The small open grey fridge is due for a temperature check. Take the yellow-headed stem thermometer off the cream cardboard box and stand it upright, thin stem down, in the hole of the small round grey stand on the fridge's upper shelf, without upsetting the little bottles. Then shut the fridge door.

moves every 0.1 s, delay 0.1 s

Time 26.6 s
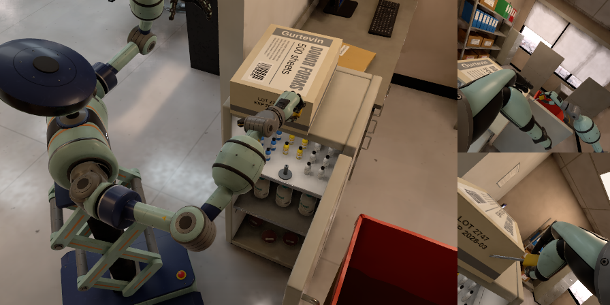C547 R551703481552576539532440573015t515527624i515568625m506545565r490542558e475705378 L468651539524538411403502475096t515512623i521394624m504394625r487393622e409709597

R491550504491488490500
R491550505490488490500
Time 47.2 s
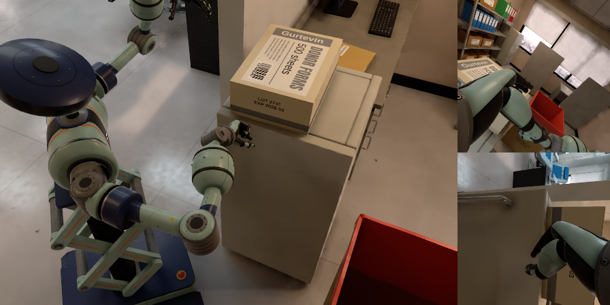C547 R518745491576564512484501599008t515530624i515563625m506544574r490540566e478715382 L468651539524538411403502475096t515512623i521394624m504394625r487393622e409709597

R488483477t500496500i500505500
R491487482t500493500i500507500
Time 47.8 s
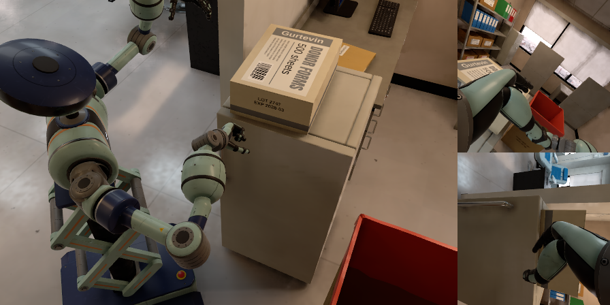C547 R513738482575565512484501599028t515517624i515577625m506544574r490540566e472712371 L468651539524538411403502475096t515512623i521394624m504394625r487393622e409709597

hold
hold
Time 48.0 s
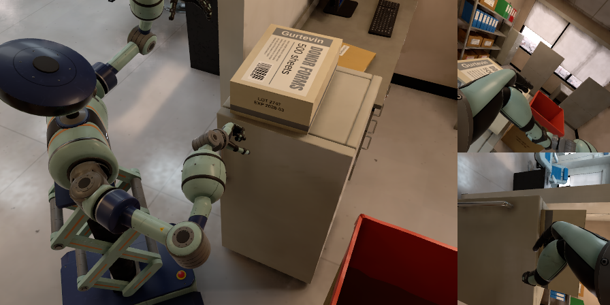C547 R513738482575565512484501599032t515514624i515579625m506544574r490540566e472712371 L468651539524538411403502474096t515512623i521394624m504394625r487393622e409709597

hold
hold
hold
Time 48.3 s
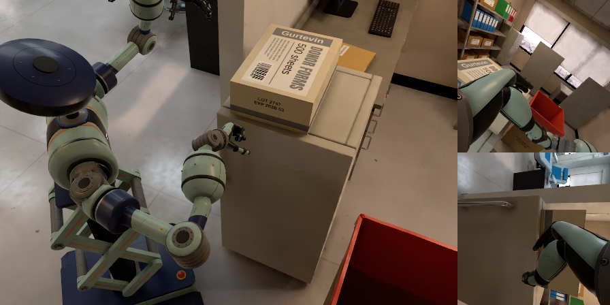C547 R513738482575565512484501599032t515514624i515579625m506544574r490540566e472712371 L468651539524538411403502474096t515512623i521394624m504394625r487393622e409709597

hold
hold
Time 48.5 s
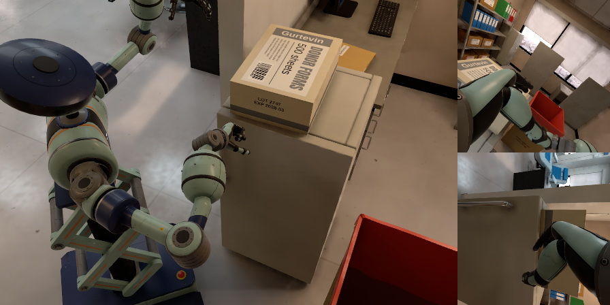C547 R513738482575565512484501599032t515514624i515579625m506544574r490540566e472712371 L468651539524538411403502474096t515512623i521394624m504394625r487393622e409709597

hold
hold
hold
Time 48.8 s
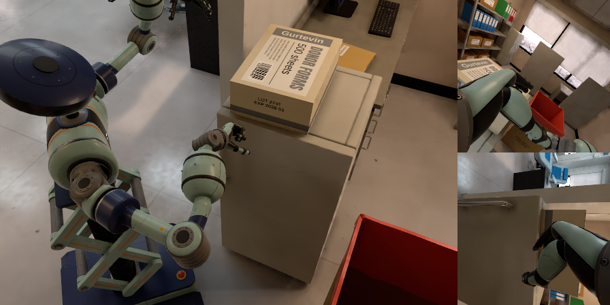C547 R513738482575565512484501599032t515514624i515579625m506544574r490540566e472712371 L468651539524538411403502474096t515512623i521394624m504394625r487393622e409709597

hold
hold
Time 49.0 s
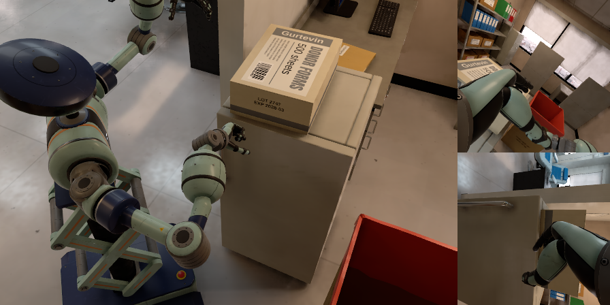C547 R513738482575565512484501599032t515514624i515579625m506544574r490540566e472712371 L468651539524538411403502474096t515512623i521394624m504394625r487393622e409709597

hold
hold
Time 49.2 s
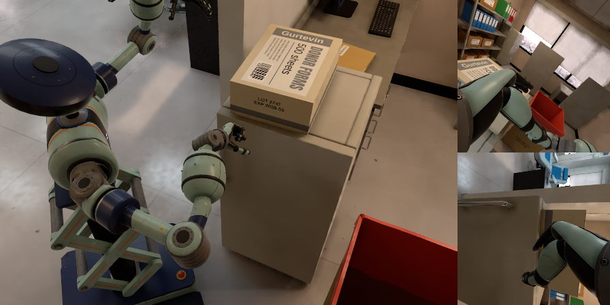C547 R513738482575565512484501599032t515514624i515579625m506544574r490540566e472712371 L468651539524538411403502474096t515512623i521394624m504394625r487393622e409709597

done
